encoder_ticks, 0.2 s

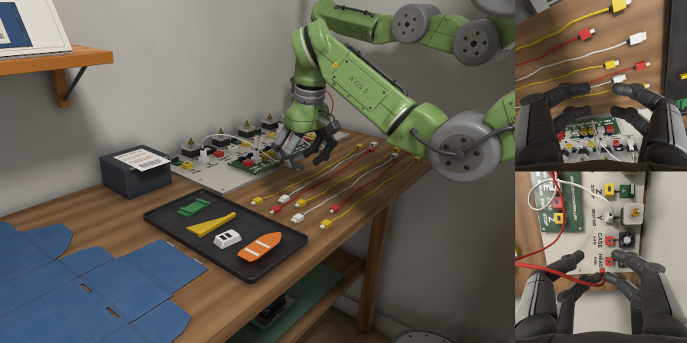R joints 8 43 45 10 51 -118 33, 685 -233 121, 7 19 -98, 100 0 7, 38, tips 19 -31 146, 18 23 147, -18 10 144, -18 -6 143. L joints 2 -43 79 85 70 -151 -46, 406 180 88, 11 -12 -99, 34 94 -7, 27, tips 19 21 131, 18 -22 131, -18 -21 130, -18 21 131. Torso joints 646. Base. Camera -28 831 416, 60 -69 -41, -75 -66 1
2140,2540,2561,2160,2629,709,2418,38,19,-31,146,18,23,147,-18,10,144,-18,-6,143,2073,1559,2943,3012,2843,335,1524,27,19,21,131,18,-22,131,-18,-21,130,-18,21,131,646,0,0,2048

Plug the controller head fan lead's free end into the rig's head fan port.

2141,2548,2497,2176,2591,766,2396,38,19,-31,147,18,22,146,-18,-7,134,-18,12,132,2076,1556,2942,3016,2844,337,1520,27,19,21,131,18,-21,131,-18,-22,130,-18,21,131,646,0,0,2048
